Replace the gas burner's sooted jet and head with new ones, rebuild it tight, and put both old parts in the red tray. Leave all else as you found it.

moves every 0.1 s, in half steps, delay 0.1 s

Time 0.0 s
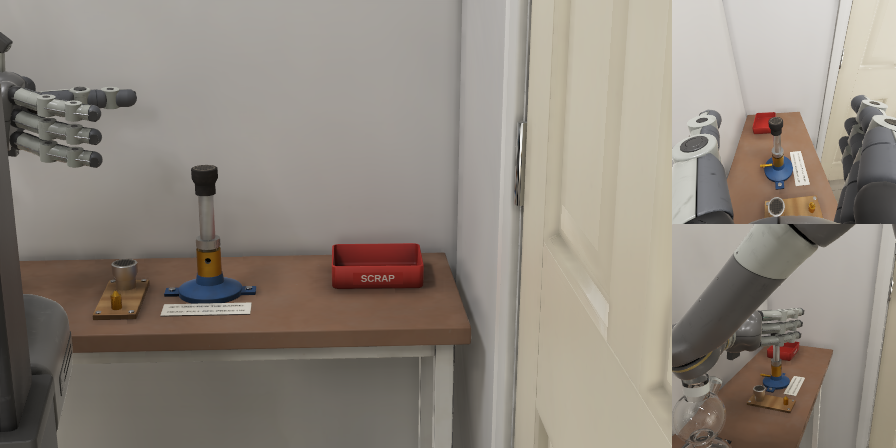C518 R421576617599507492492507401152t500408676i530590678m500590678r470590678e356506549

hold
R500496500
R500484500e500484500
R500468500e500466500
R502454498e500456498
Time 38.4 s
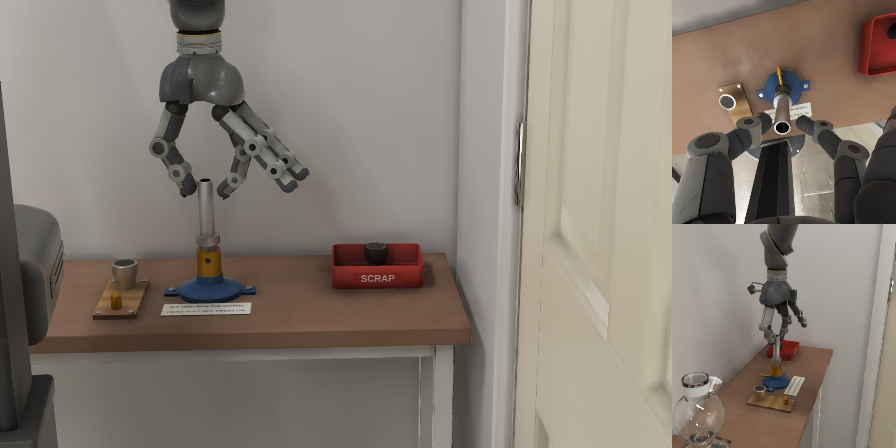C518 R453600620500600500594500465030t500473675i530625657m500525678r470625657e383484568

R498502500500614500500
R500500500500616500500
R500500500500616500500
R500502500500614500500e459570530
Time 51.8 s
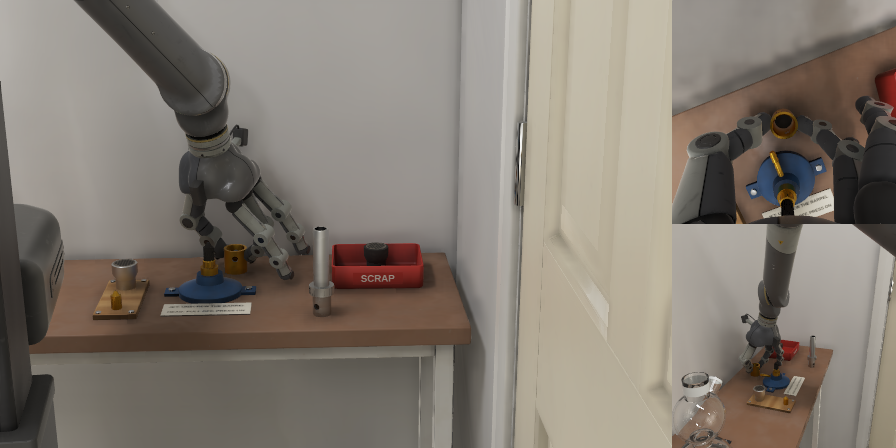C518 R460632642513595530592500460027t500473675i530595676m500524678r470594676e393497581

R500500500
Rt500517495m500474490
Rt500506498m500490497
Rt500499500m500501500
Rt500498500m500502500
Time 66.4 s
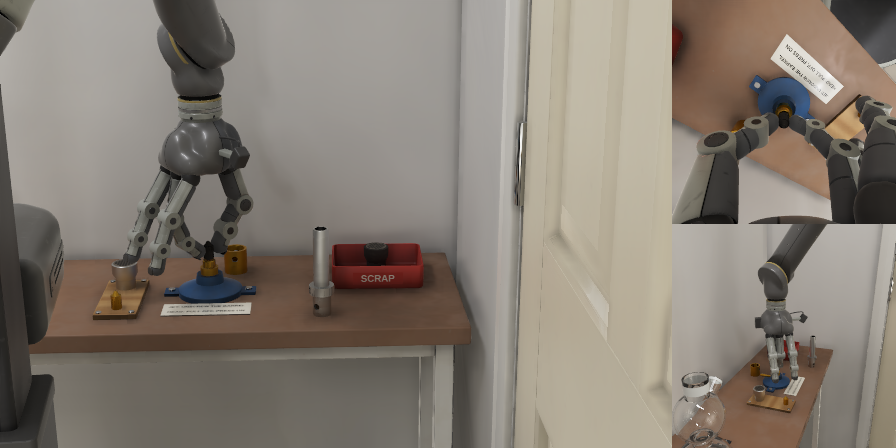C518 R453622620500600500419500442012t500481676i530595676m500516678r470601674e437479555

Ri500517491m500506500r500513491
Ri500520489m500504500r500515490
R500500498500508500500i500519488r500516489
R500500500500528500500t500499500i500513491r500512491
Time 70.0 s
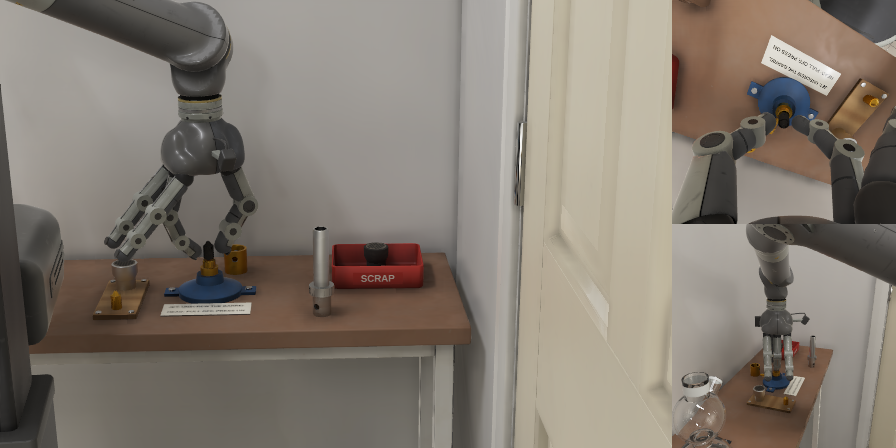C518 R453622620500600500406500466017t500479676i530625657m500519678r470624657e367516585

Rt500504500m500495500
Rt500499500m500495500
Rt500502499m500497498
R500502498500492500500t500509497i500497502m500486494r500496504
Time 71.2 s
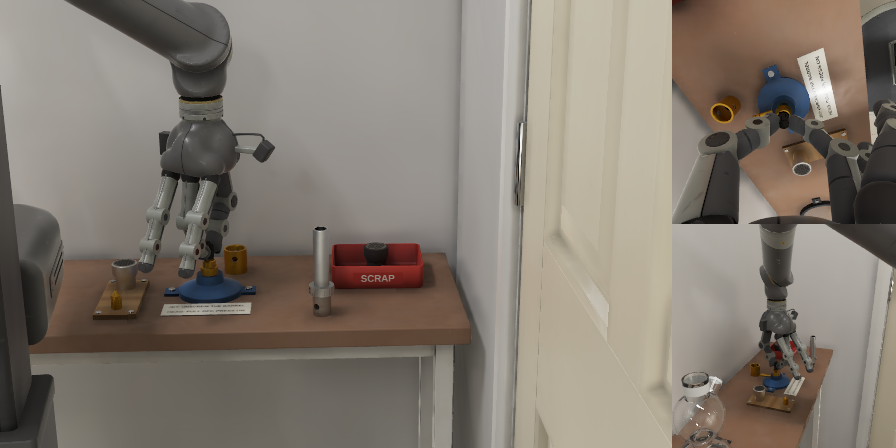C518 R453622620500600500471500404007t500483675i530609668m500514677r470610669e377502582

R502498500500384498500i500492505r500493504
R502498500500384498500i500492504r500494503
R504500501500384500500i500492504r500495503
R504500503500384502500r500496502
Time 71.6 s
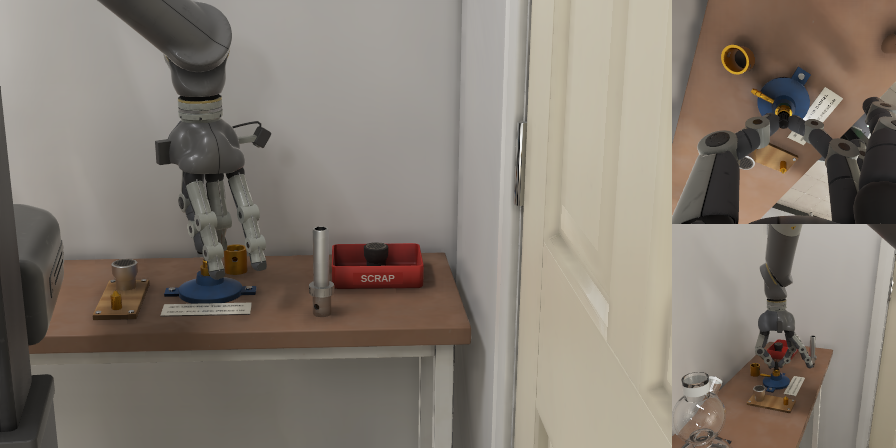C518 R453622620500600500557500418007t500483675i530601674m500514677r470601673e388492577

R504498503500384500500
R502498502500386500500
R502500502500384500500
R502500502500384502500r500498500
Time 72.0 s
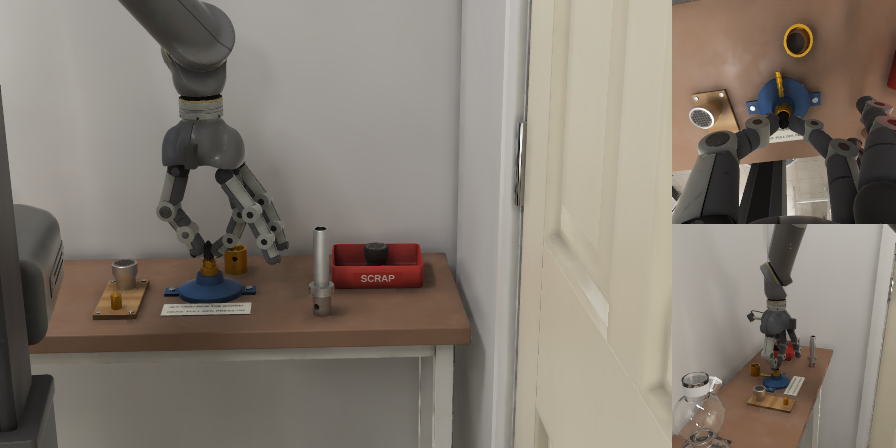C518 R453622620500600499600500493007t500483675i530595676m500514677r470598675e399485572

R502498502500384502500
R500500502500384500500i500499500m500473487r500498501
R500500502502386500500
R500498502500386502500e538490485
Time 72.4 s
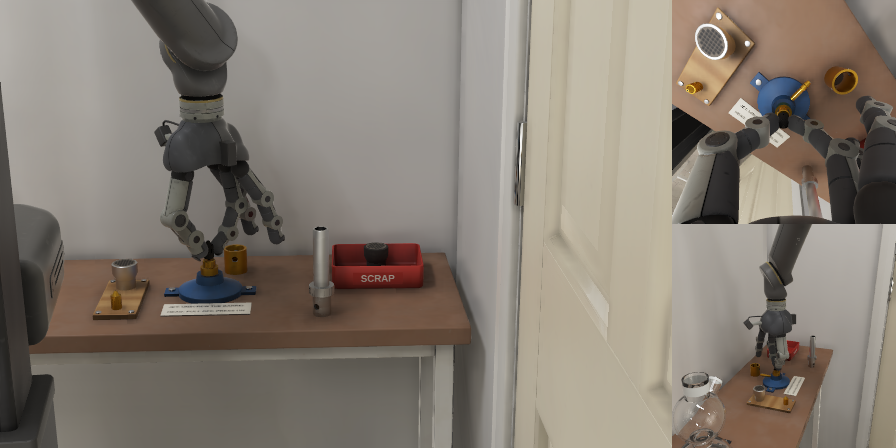C518 R453622620501600500568500574007t500483675i530595676m500513677r470596676e409481567

R500500502500384502500
R498500502500384500500
R498498500500384500500
R498498500498384500500
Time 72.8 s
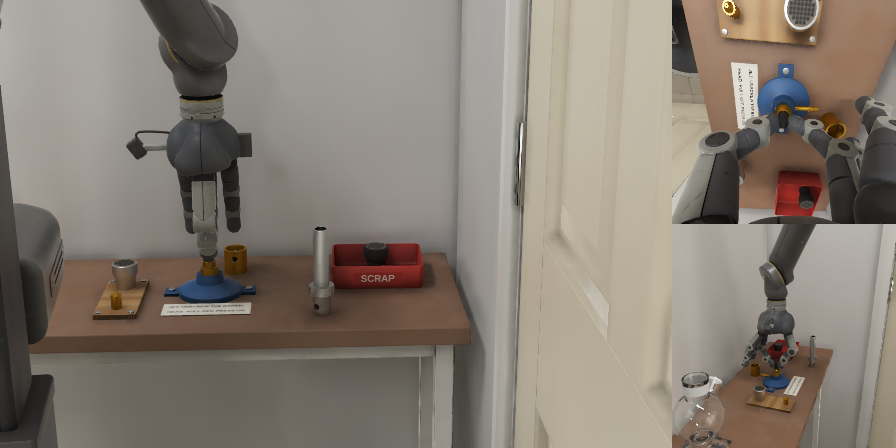C518 R453622620500600500485500599007t500483675i530594676m500513678r470595676e418479564

R498498500498384500500
R498498500500384502500
R500496498500386502500
R500496498500386500500
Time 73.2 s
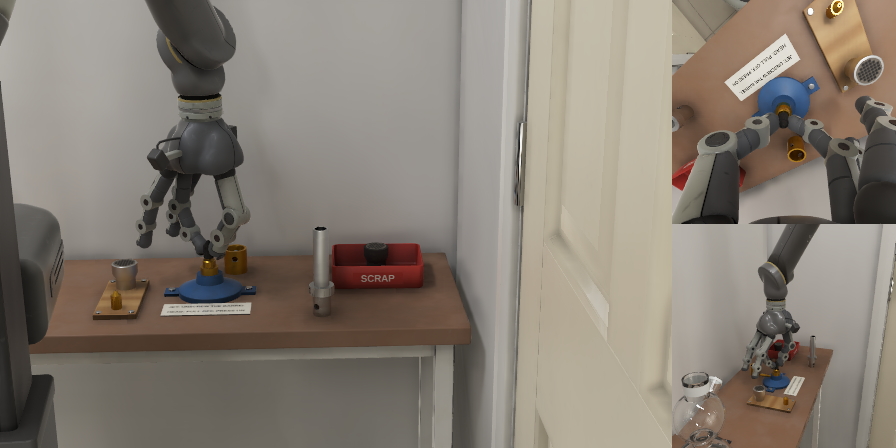C518 R453622620500600500413500550007t500483675i530594676m500513678r470595677e427478560

R500496498500384500500
R500498498500390500500
R500500500500414500500
R498500500500442500500
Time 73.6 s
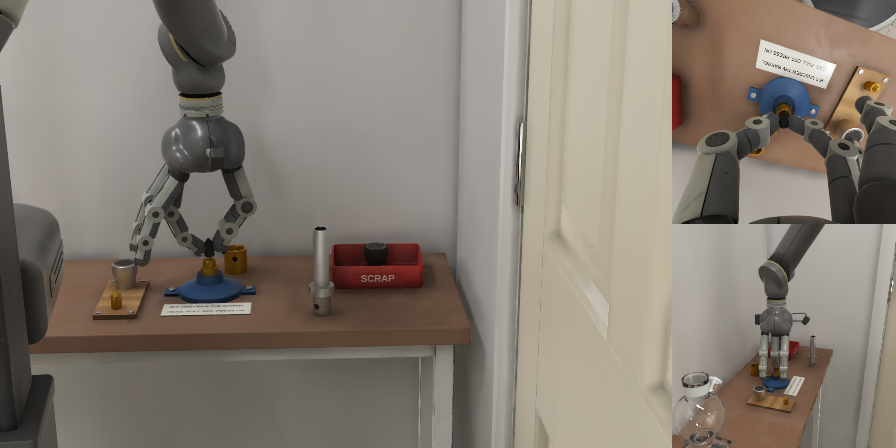C518 R453621620500600500406500466007t500483675i530594676m500514678r470595677e435479556

R498500500500472500500
hold
hold
R500498500
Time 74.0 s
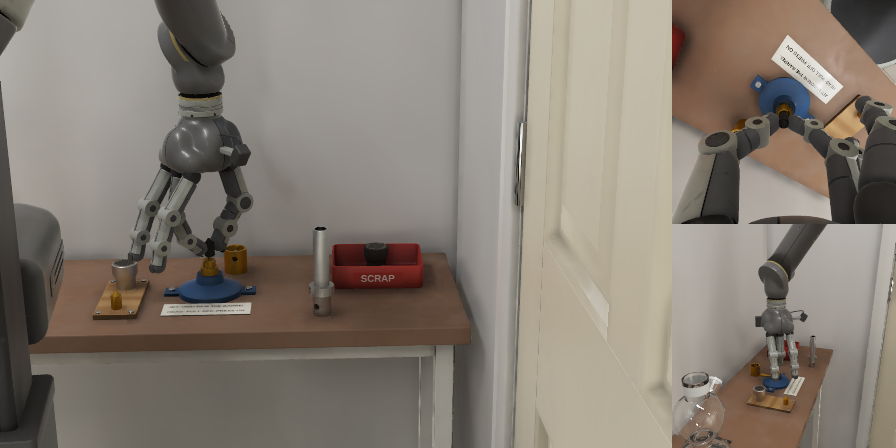C518 R453621620500600500419500442007t500483675i530594676m500514678r470595677e438479555

R500488500t500516493m500475488
R504478499t500515493m500477489
R522478502507508497500t500514494m500478490
R546484505513518495500m500479490
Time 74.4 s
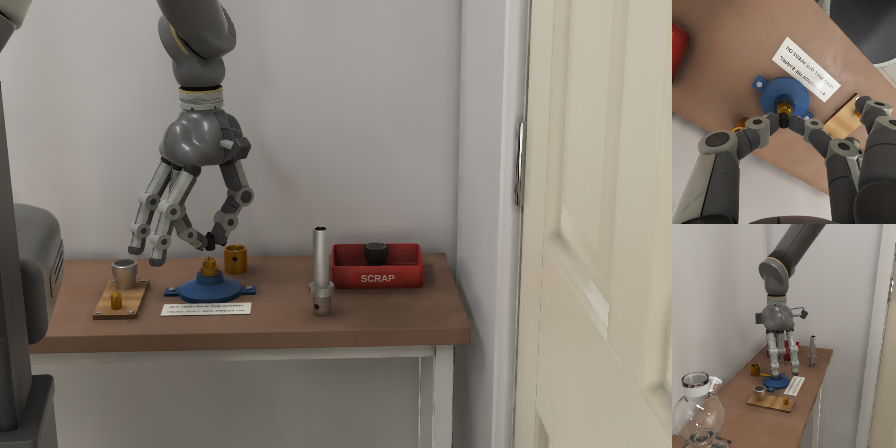C518 R454618620500600501418501443007t500483675i530594676m500514678r470595677e437478553

R568490508515526495500
R581494513517530497500t500513495m500479491
R593500515517532497500m500480491e523510497
R601506515515534499500
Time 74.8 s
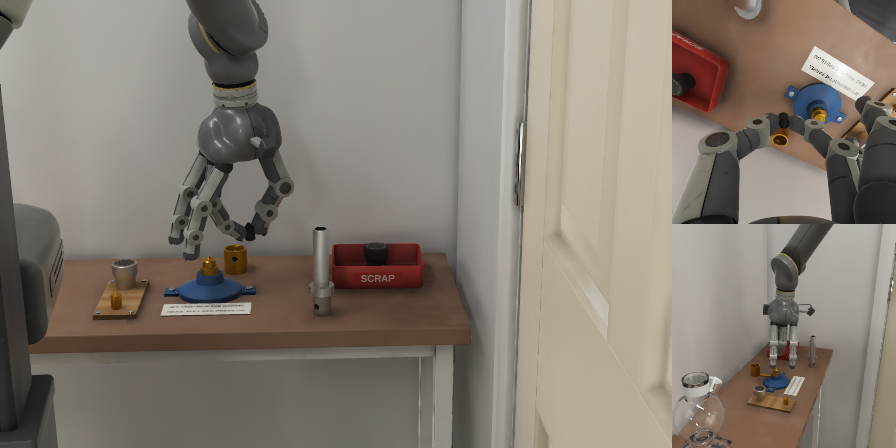C518 R469616622505599512408509461008t500483675i530594676m500514678r470595677e440477550

R605512515510532502500
R607516516507530504500
R603520517503528507500
R592520517500526508500
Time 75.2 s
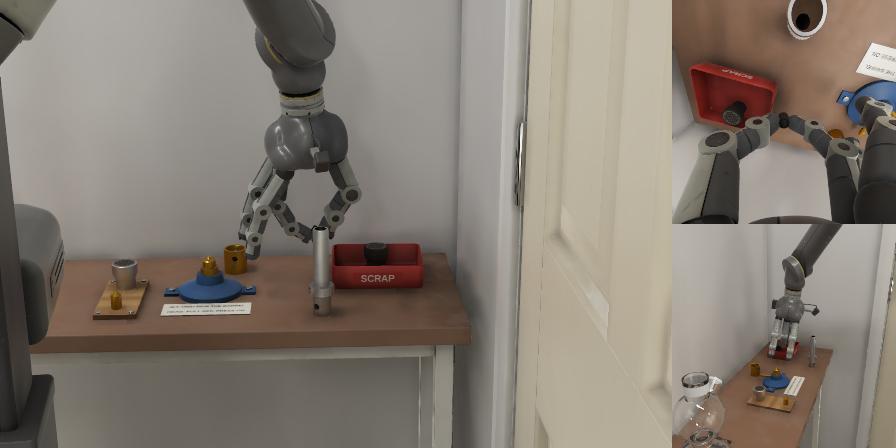C518 R493619626507598517402509485008t500483675i530594676m500514678r470595677e449483551

R583518515498522508500
R569514512496516509500t500512495
R547510508494510507500
R527506506495506503500
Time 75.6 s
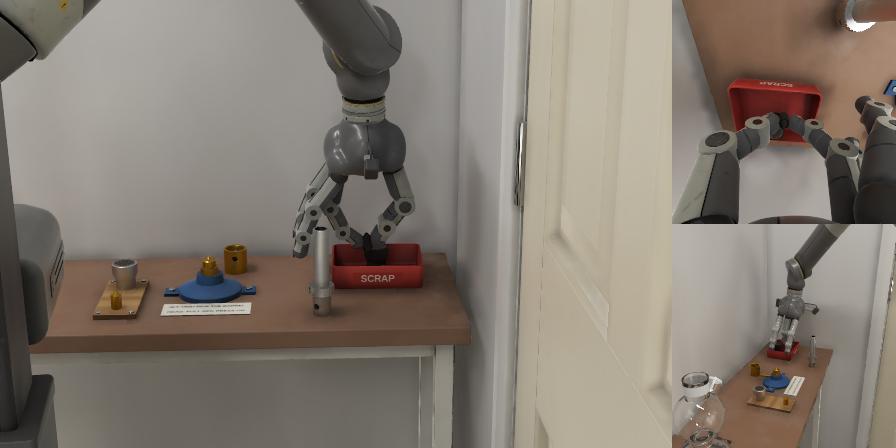C518 R510623628501599514400501500008t500483675i530594676m500514678r470595677e460495555

R510502502498504502500
R502500500
hold
hold
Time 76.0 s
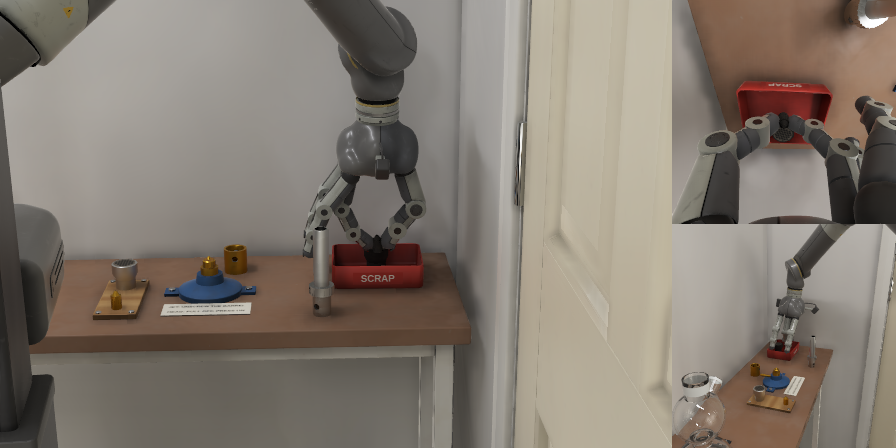C518 R512623629500599512400500502008t500483675i530594676m500514678r470595677e462499556

R498512502
R500526500
R500534500
R500532500
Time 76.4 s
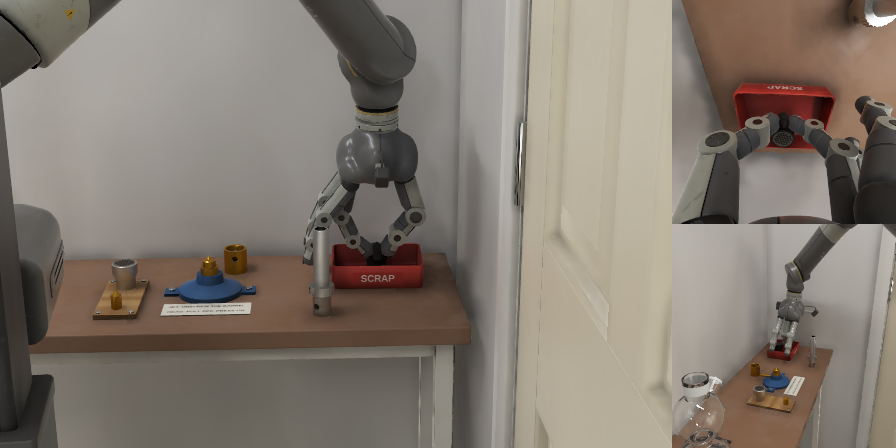C518 R512627629500599512400500502008t500483675i530594676m500514678r470595677e463500557

R498530500
R500526500t500509497m500485494
R500518500500498500500t500503499m500495498
R500510500t500499500m500501500
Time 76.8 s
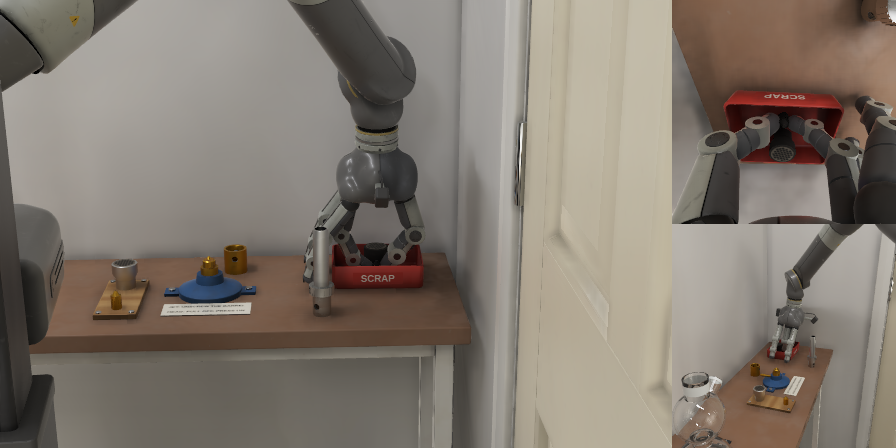C518 R512634629500599512400500502008t500483675i530594676m500514678r470595677e464504558

Rt500498500m500502500
Rt500497500m500503500
Rt500496500m500504500
Rt500494500i500514493m500506500r500514492
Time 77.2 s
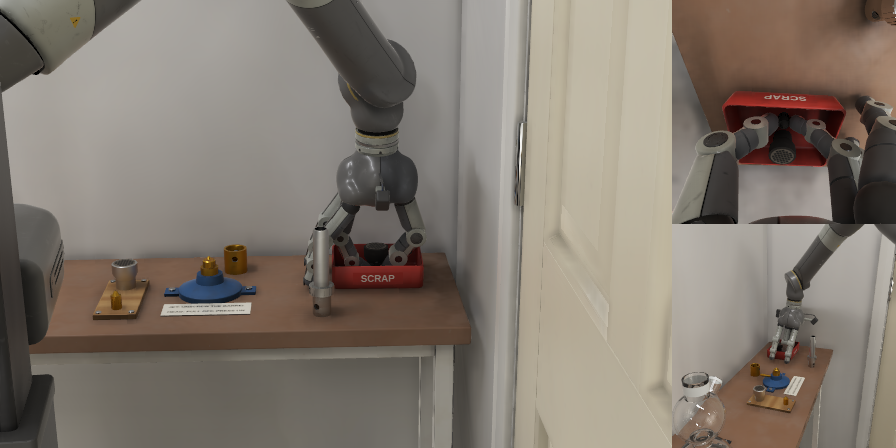C518 R512634629500599512400500501012t500481675i530594676m500517678r470595677e465504559

Rt500493501i500517491m500506500r500517491
R500500500t500493501i500521488m500506500r500517490
R500490500t500494501i500518488r500516489
R500476500t500495501i500513490m500501500
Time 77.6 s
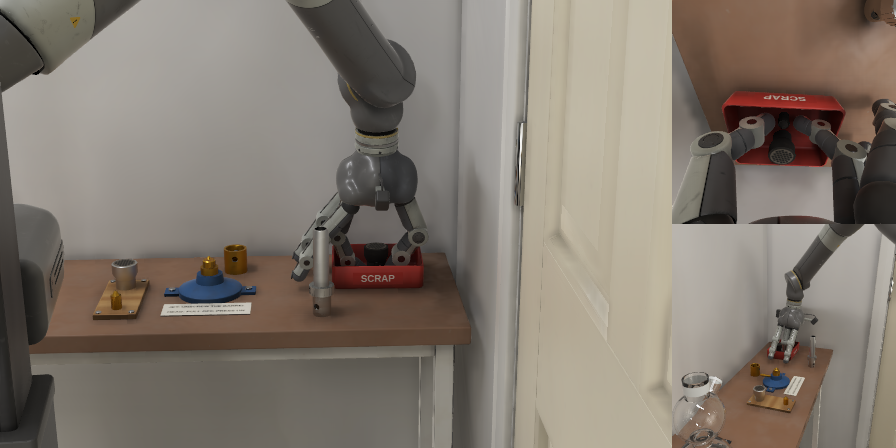C518 R512634629500599512400500501024t500475676i530613666m500523678r470612667e465504559

R500456500t500500501i500508493m500498500r500510491
R496444499502500498500t500503500
R479450494505496495500r500504496
R457462483506490489500t500501499m500501500
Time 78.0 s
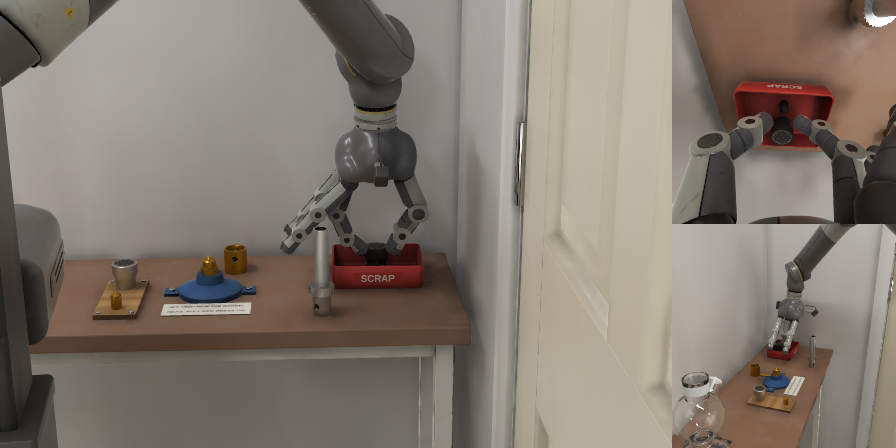C518 R511624629501599513400501501025t500474676i530623658m500522678r470620661e463499556

R437472477509486486500i500501499r500505496
R422478474509482486500r500505496
R410488469507480485500r500505496
R405494466507478487500r500502498
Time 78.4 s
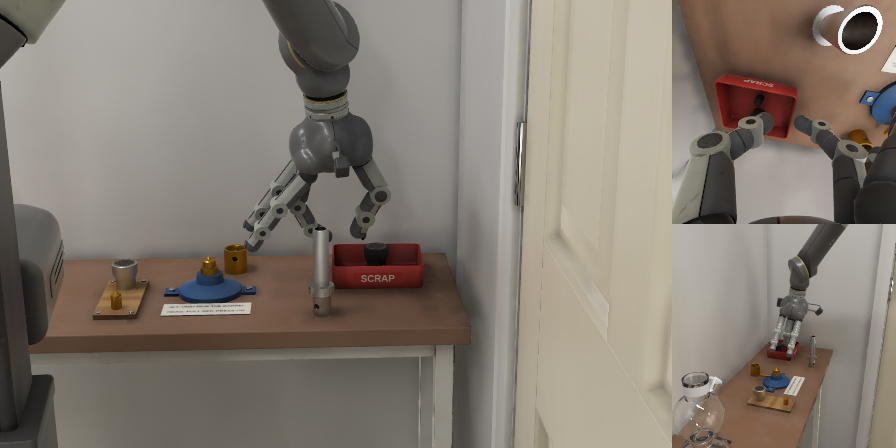C518 R497618624510597521401512490025t500475676i530624657m500523678r470623658e453485550

R397498465504474489500
R395502464500474492500
R391506465495472493500
R391506465493472494500e437474499
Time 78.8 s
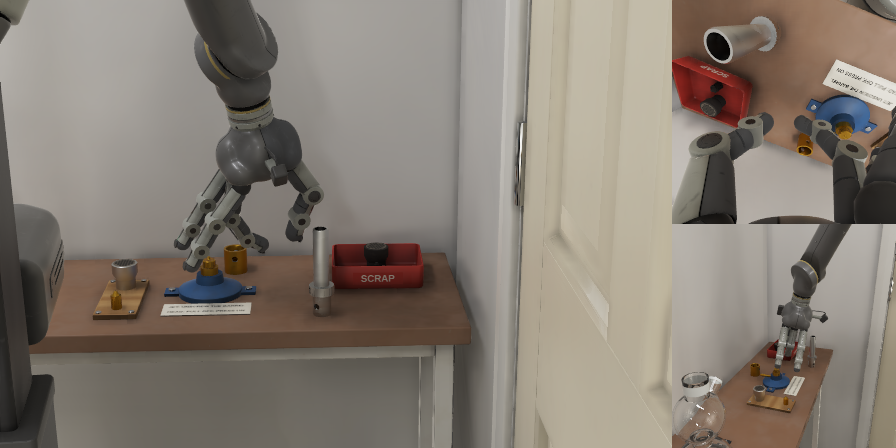C518 R474618616514596525407521471025t500475675i530625657m500523678r470625657e440474545

R391508465490472498500e443478500
R393510466490472500500
R398512469487474503500
R404512472483476505500
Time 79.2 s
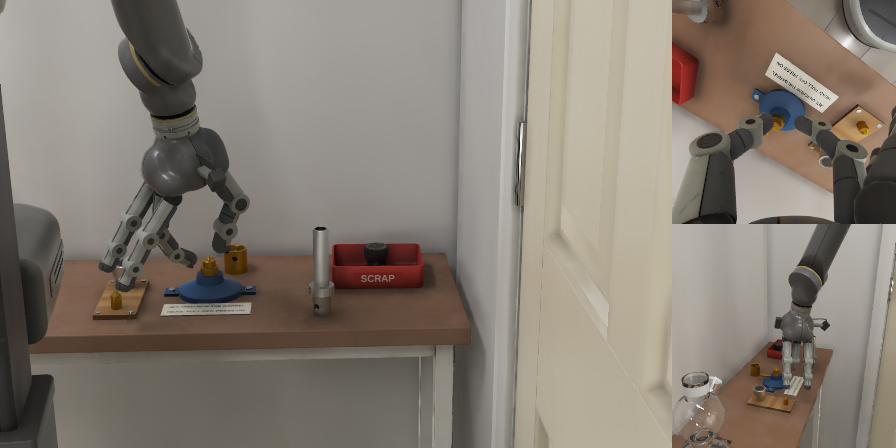C518 R450620609511597522416521451025t500475675i530625657m500523678r470625657e427469545

R411512476481476504500
R419512477480478506500
R432510482482482509500
R446510487482486509500
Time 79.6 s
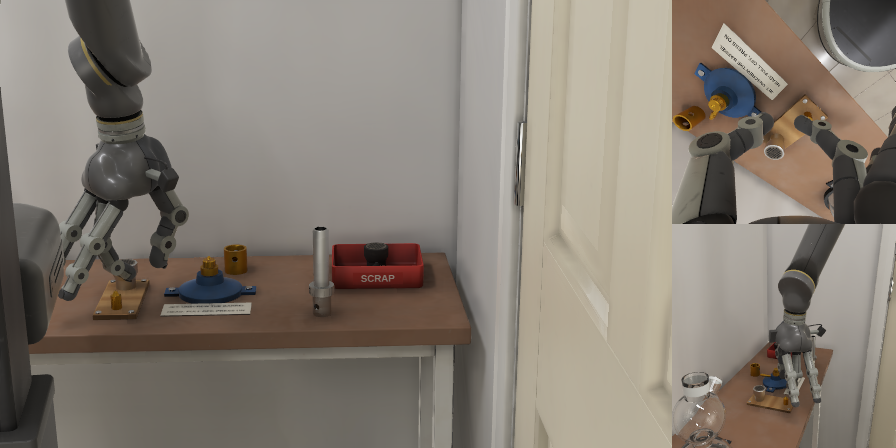C518 R430623604505599510425510434025t500475675i530625657m500523678r470625657e422469547

R463508492484490507500
R480504498491494504500
R492502498
R498500500498500502500
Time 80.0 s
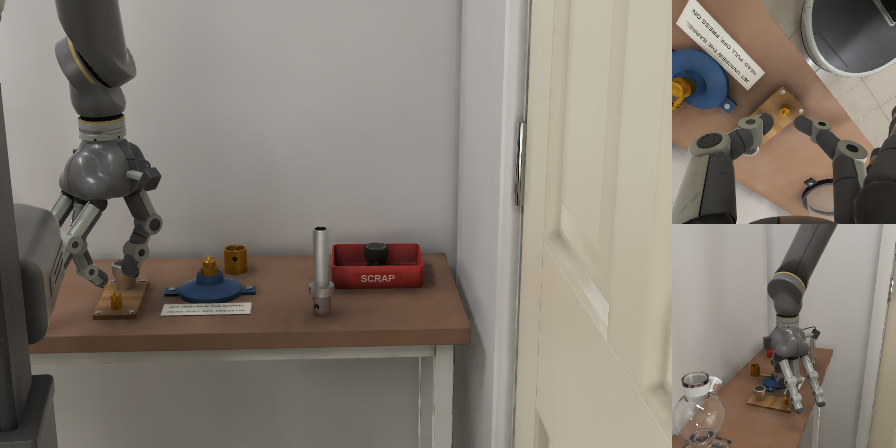C518 R423624602500600501430501429025t500475675i530625657m500523678r470625657e423471550

hold
hold
R502518500
R500534500
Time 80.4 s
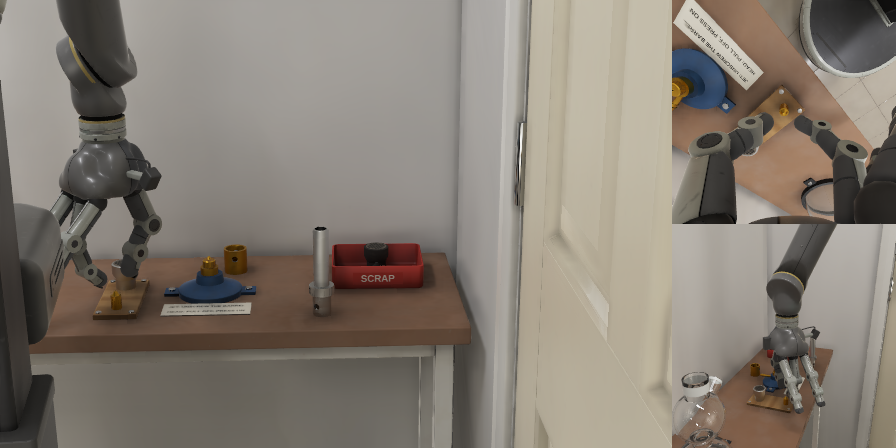C518 R423624602500600500429500429025t500475675i530625657m500523678r470625657e423471550

R500536500
R500528498t500503500m500496500
R500520498t500504500m500495500
R500512500
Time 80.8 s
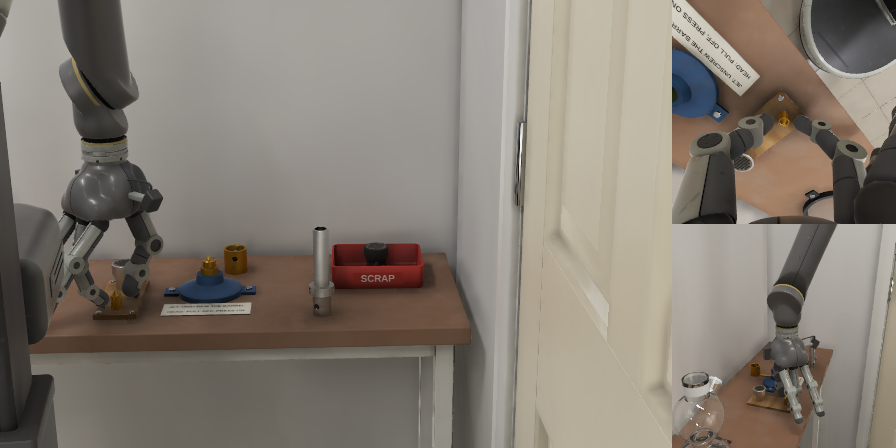C518 R423632602500600500429500429023t500476675i530625657m500522678r470625657e424475556

R500506500t500504500m500495500
R500502500t500504500m500495500
Rt500504500m500495500
Rt500504500m500495500
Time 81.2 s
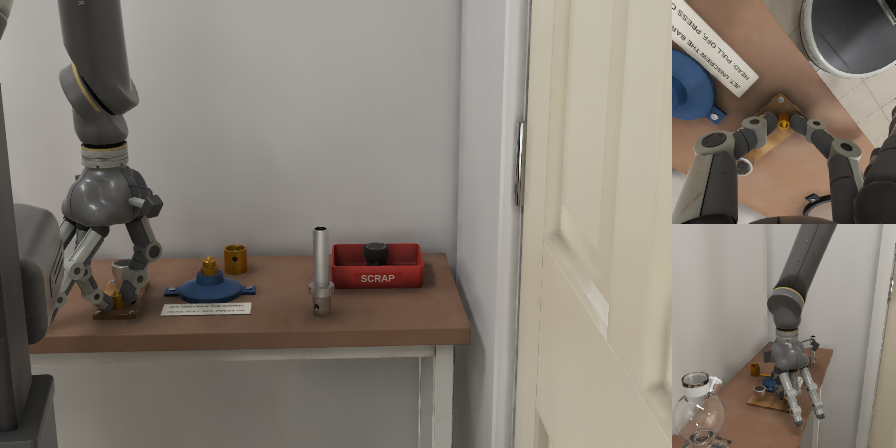C518 R423633602500600500429500429013t500480675i530625657m500516678r470625657e425476557

Rt500499500m500499499
R500498500t500506498i500497503m500488495r500497503
R500496500t500513494i500493506m500478489r500493506
R500492500t500518492i500493506m500472486r500493506
R500488500i500492506m500474487r500492506
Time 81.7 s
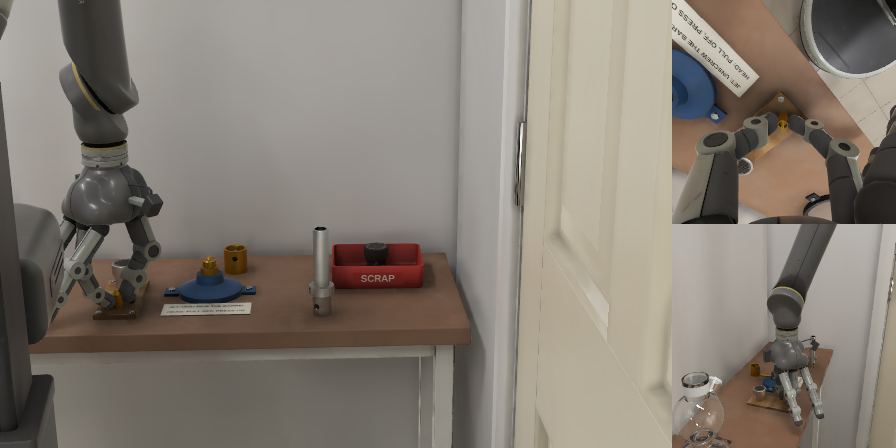C518 R423633602500600500429500429009t500482675i530622659m500513677r470623659e424476557

R500478500t500517493i500492506m500473487r500492506
R504470501i500492506r500492506
R520466512500504500500i500492505r500492505
R539468526500508500500i500492505r500492505e507492485
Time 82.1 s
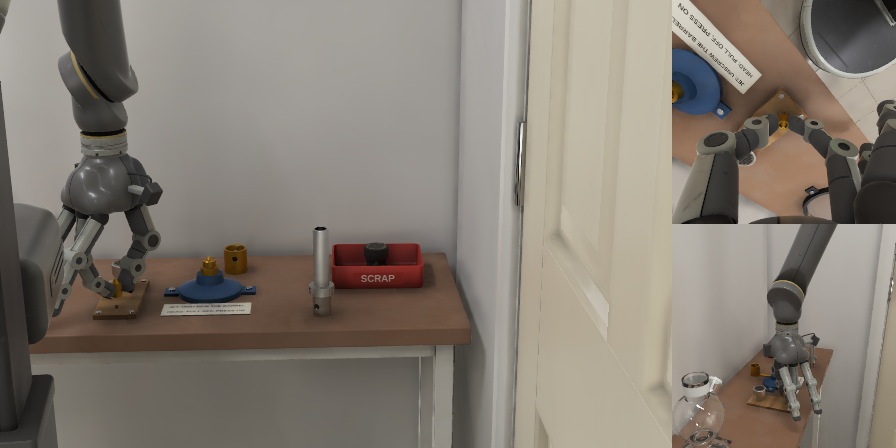C518 R423628602500600500429500429007t500483675i530613666m500513677r470613667e424473553

R558470536500510500500i500492505r500492505
R567472540500510500500i500492505r500492505
R571476543500510500500i500492505r500493504
R572480545500512500500
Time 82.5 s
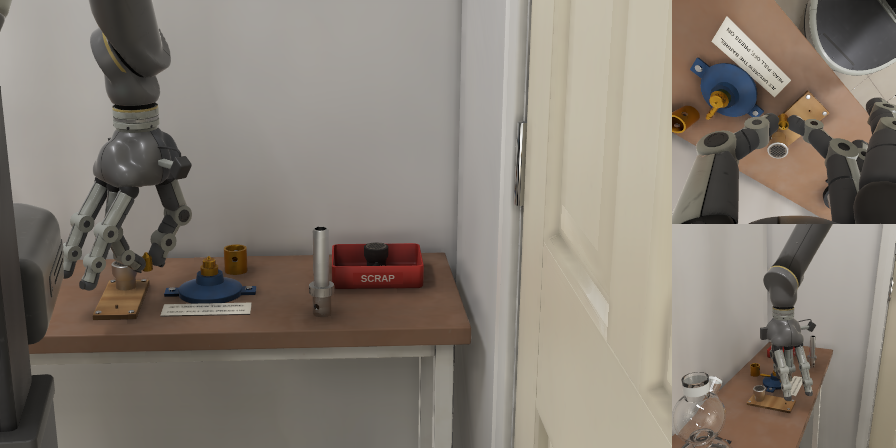C518 R435621609500600500425500434007t500483675i530604672m500513677r470604672e428472551

R567486542500512500500
R558494536500510500500
R540500525500506498500r500498501
R521504515
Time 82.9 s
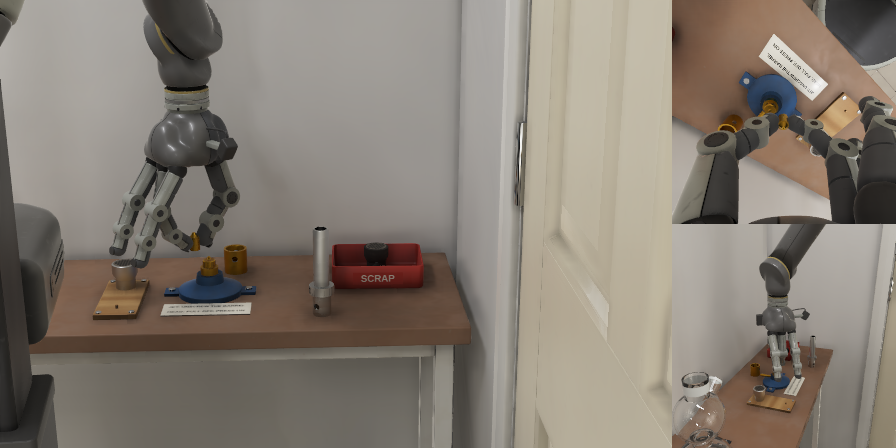C518 R450618618499600500419499441007t500483675i530598676m500513677r470599675e434476553

R509502506
hold
hold
hold
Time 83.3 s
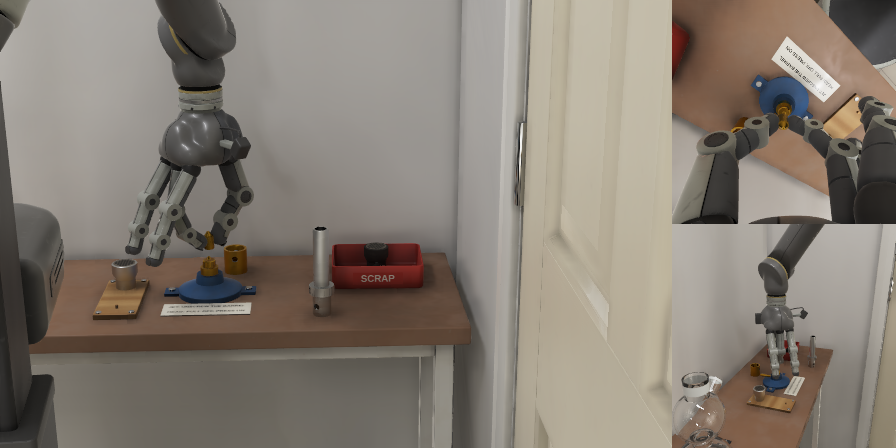C518 R453619620500600500419500442007t500483675i530598676m500513677r470598675e435478554

R498504500499502504500
R500508502499502506500
R500512500499500504500
R500512500
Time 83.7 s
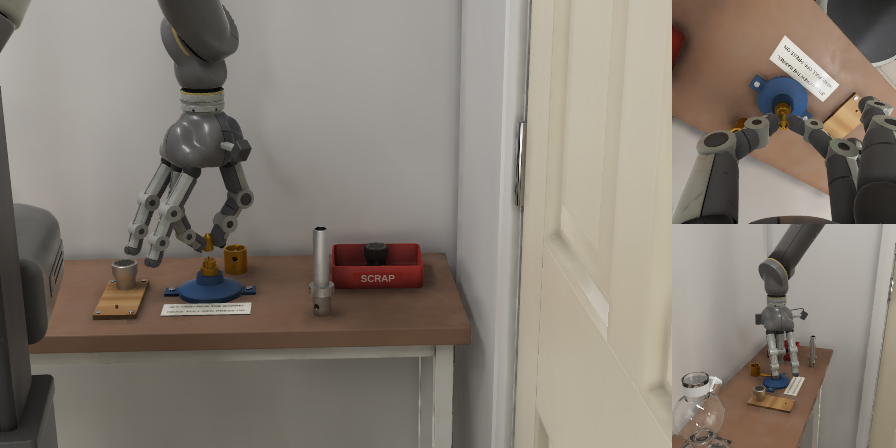C518 R453620620498600499418498442007t500483675i530598676m500513677r470598675e437479555

R498512500
R500510500
hold
hold
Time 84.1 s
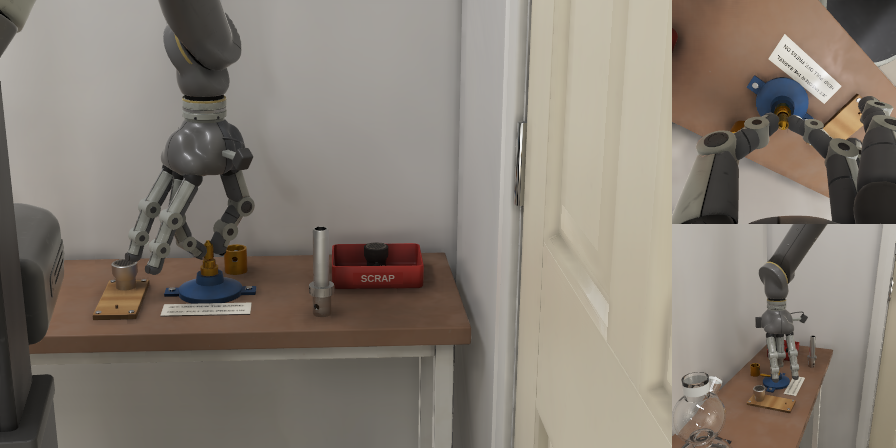C518 R453622620497600499419497442007t500483675i530598676m500513677r470598676e438480556

hold
R500502502500522500500t500519492i500500499m500471485r500499500
R500502502500548500500t500519491m500470484
R500502500500576500500r500499500
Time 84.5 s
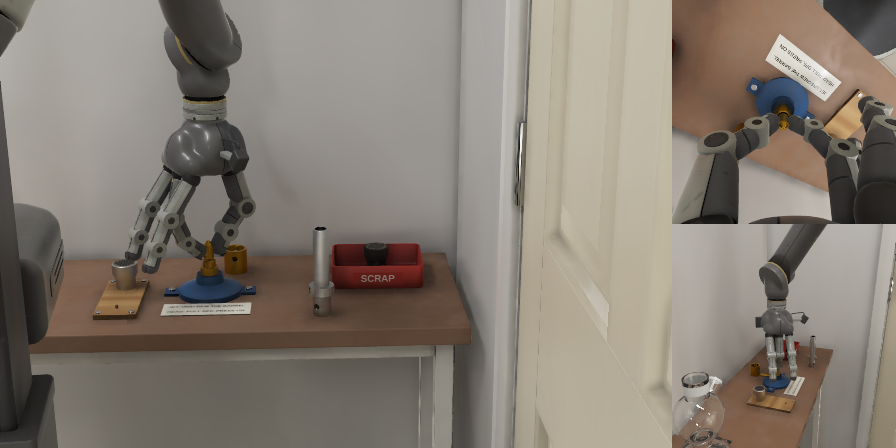C518 R453622620497600499412497452007t500483675i530597676m500513677r470597676e437480556

R500502502500600500500i500497501r500498501
R500502502500612500500
R500502502500614500500
R500502502500614500500
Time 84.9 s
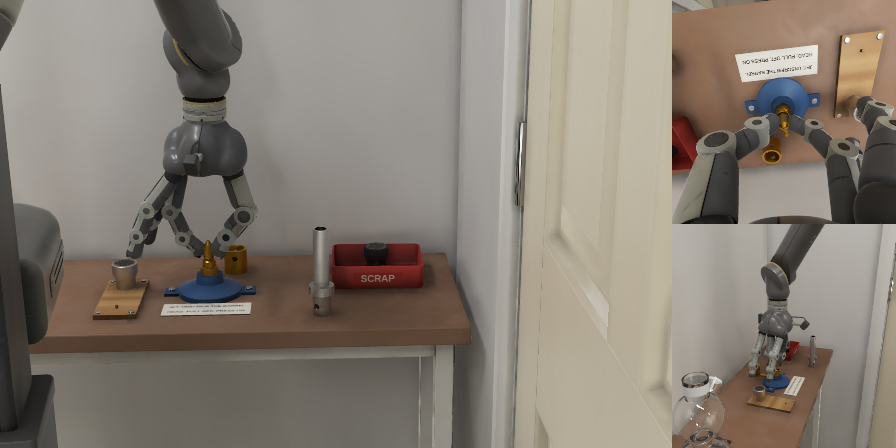C518 R453622620497600502403497525007t500483675i530595676m500513677r470595676e431479558

R500502502500614500500e454500517
R500502502500614500500
R500502502500614500500
R500502500500614500500
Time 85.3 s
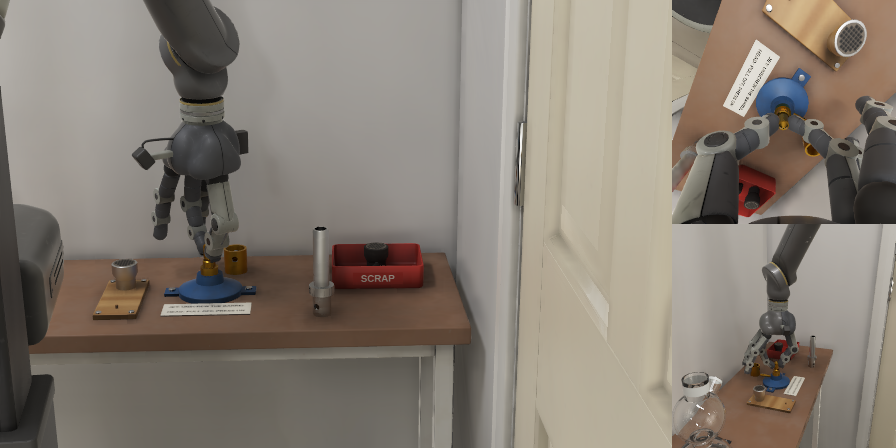C518 R453622620499600503457497590007t500483675i530595676m500513677r470595677e422478561

R500502500500614500500
R500502500500614500500
R502502500500614500500e444514525
R502502500500612500500
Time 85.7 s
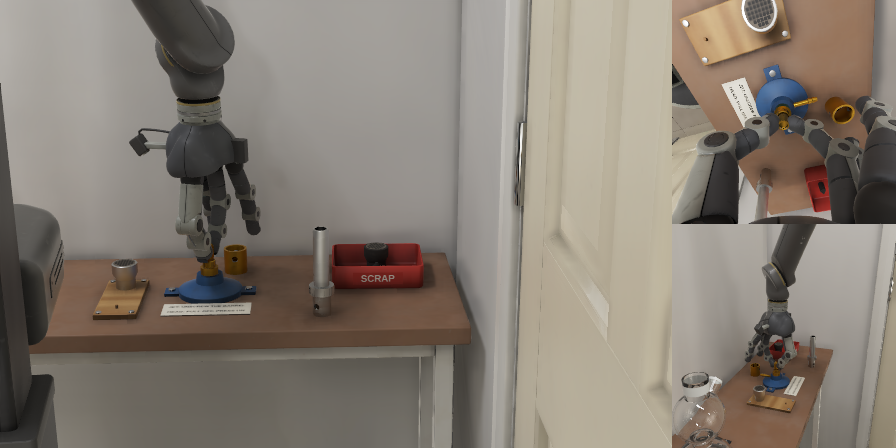C518 R453622620501600503541497591007t500483675i530595676m500513677r470595677e412479565

R500502500498612500500
R500502500498614500500
R500502500500614498500
R500502500500614498500
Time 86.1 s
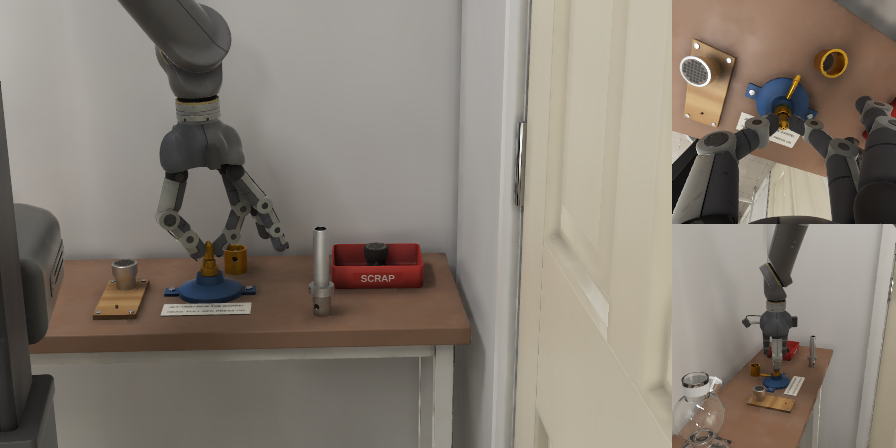C518 R453622620503600500596497528007t500483675i530595676m500513677r470595677e400484571

R500502498500614500500
R500502500500612500500
R500502500500612500500
R500502498500614500500
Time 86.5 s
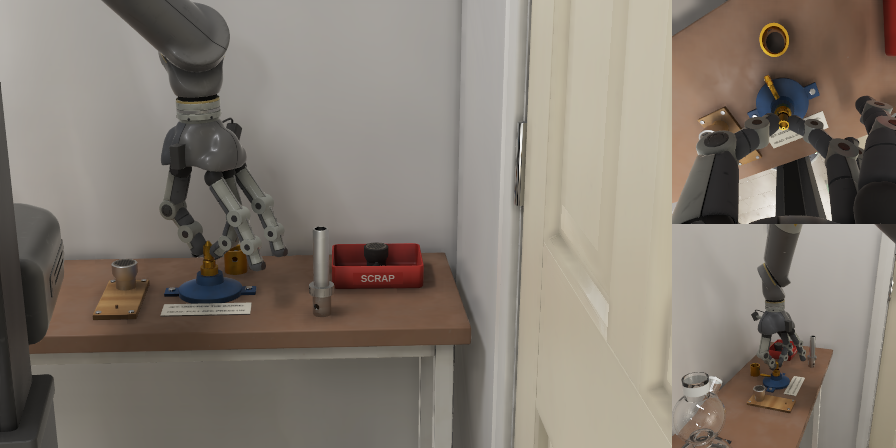C518 R453622620502600498584497445007t500483675i530595676m500513677r470595677e390490576

R500502498500614500500
R500502500500612500500
R500502500500612500500
R498502500500614500500e459558522
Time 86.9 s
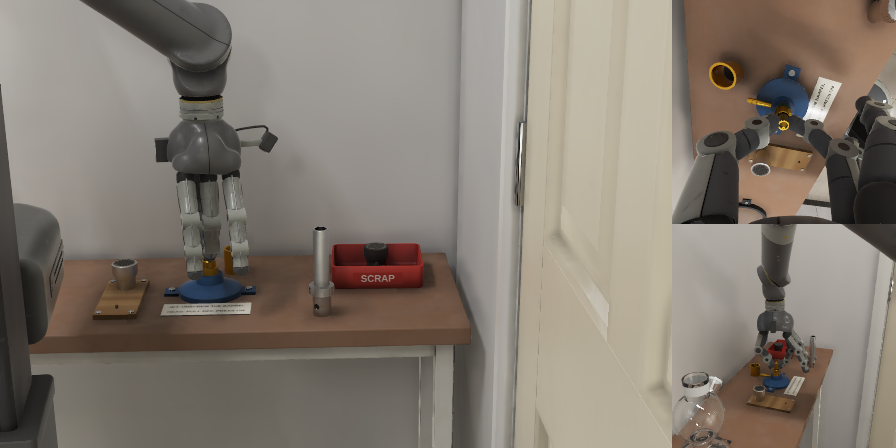C518 R453622620500600497512497401007t500483675i530595676m500513677r470595677e380500581

R498502500500614500500
R498502500500612500500
R498502500500608500500t500514494m500477489
R500502500500586500500t500505498m500492497
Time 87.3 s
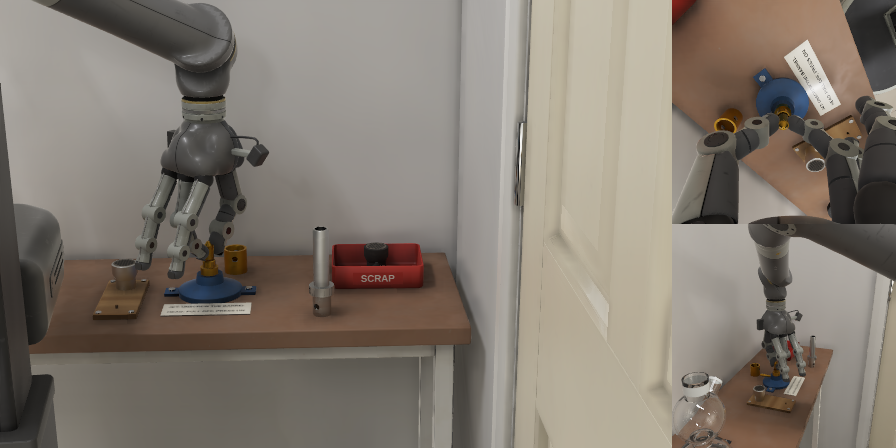C518 R453622620498600498432497426007t500483675i530595676m500513677r470595677e372512585

R500502500500558500500t500499500m500501500
R500502500500530502500t500498500m500502500
Rt500497500m500503500
R498502500500500500500t500496500m500503500
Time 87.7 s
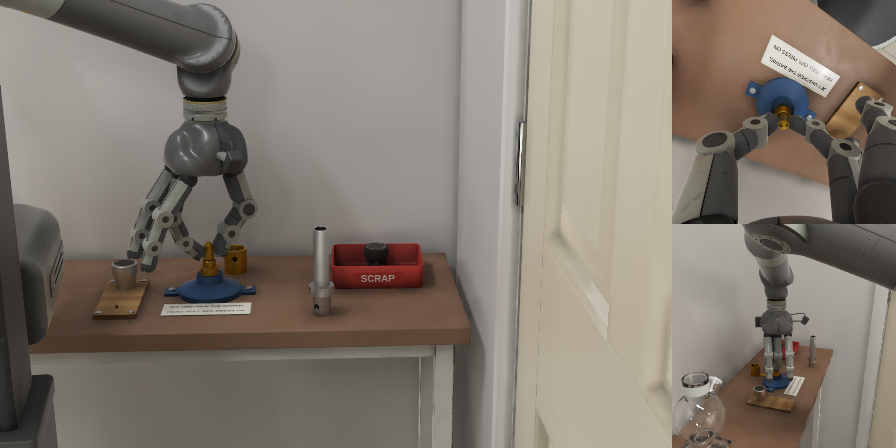C518 R453622620497600499410497457012t500481675i530595676m500516678r470595677e368519587

Rm500503500
hold
R502500500500496500500i500512494m500503500r500512493
R502500500500478500500i500520489m500503500r500517491
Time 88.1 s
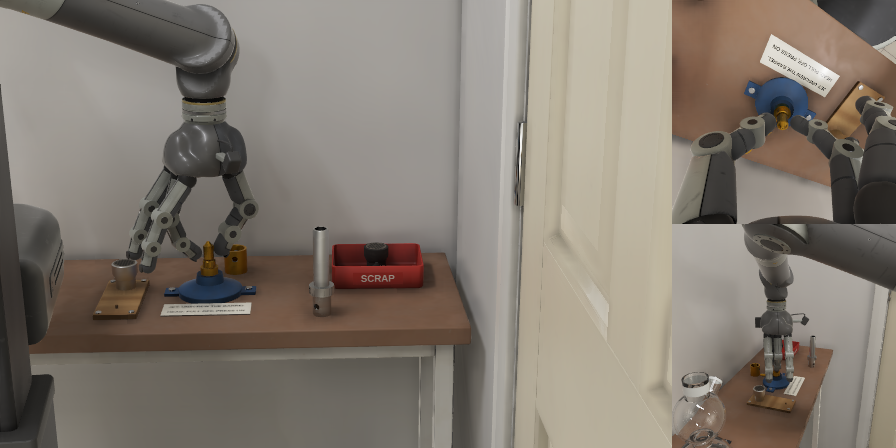C518 R453623620497600499410497456018t500478675i530595676m500519678r470595677e368519587

R500500500500454500500t500499501i500520488r500519489
R500498500500424500500i500517488r500517488
R500498500500400500500t500499501i500512491m500501500r500512491
R500498500500390500500i500509493r500510492
